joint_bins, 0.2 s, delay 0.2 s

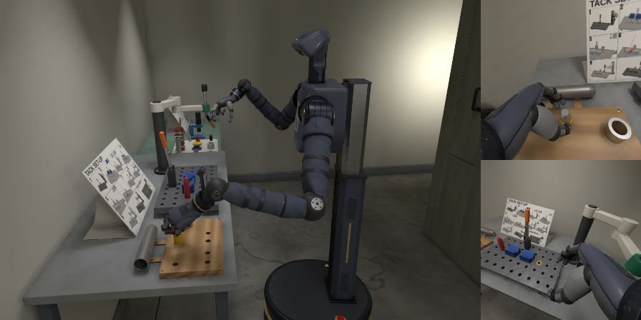R joints 22 49 8 123 75 -84 30, 479 -264 1086, 5 48 -87, 98 15 14, 62, tips 15 8 124, 24 85 125, 6 85 125, -10 40 66, -21 39 60. L joints 4 41 14 96 48 -62 30, 550 456 885, 25 -40 -88, -88 -48 -4, 38, tips 15 -21 124, 24 -73 126, 6 -73 125, -10 -40 66, -22 -39 60. Torso joints 708. Base. Camera 247 1463 1495, 8 -94 -34, -100 -7 -3

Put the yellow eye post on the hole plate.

128 128 128 128 128 128 128 165 128 128 128 128 128 128 128 128 128 128 128 128 128 128 128 128 128 127 128 127 129 128 101 128 128 128 128 128 128 128 128 128 128 128 128 128 128 128 128 128 128 128
